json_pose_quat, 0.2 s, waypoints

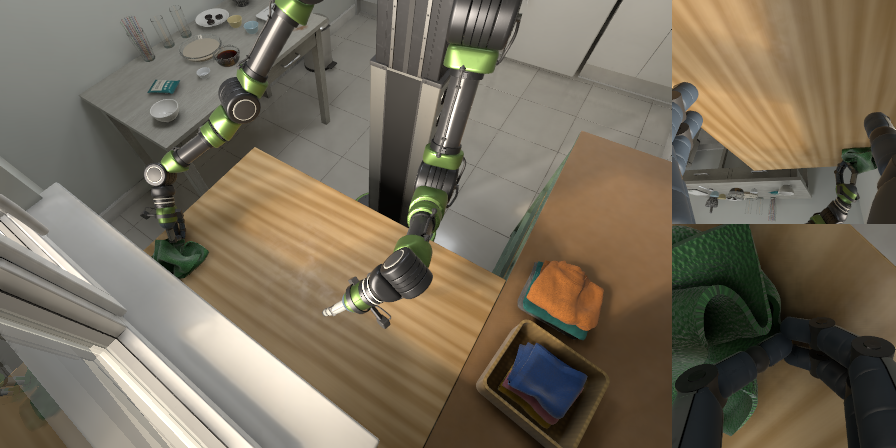R 676 -441 818, 19 3 -98, -74 -65 -16, 0, tips 0 -3 138, 12 6 142, -12 6 142. L 582 220 1014, -14 -38 -91, 94 -35 0, 126, tips 0 72 146, 12 -71 147, -12 -71 147. Base. Camera 820 407 1833, -40 -35 -85, -57 82 -7
{"right": {"position": [0.676, -0.441, 0.818], "rotation": [0.052, -0.905, 0.415, -0.081], "gripper": 0.000, "thumb": [0.000, -0.003, 0.138], "index": [0.012, 0.006, 0.142], "middle": [-0.012, 0.006, 0.142]}, "left": {"position": [0.582, 0.220, 1.014], "rotation": [0.120, 0.803, 0.558, -0.169], "gripper": 0.126, "thumb": [0.000, 0.072, 0.146], "index": [0.012, -0.071, 0.147], "middle": [-0.012, -0.071, 0.147]}, "base": [0.000, 0.000, 0.000]}

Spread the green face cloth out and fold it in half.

{"right": {"position": [0.678, -0.439, 0.816], "gripper": 0.005, "thumb": [0.000, -0.008, 0.142], "index": [0.012, 0.009, 0.144], "middle": [-0.012, 0.009, 0.144]}, "left": {"position": [0.583, 0.220, 1.013], "gripper": 0.125, "index": [0.012, -0.070, 0.147], "middle": [-0.012, -0.070, 0.147]}}
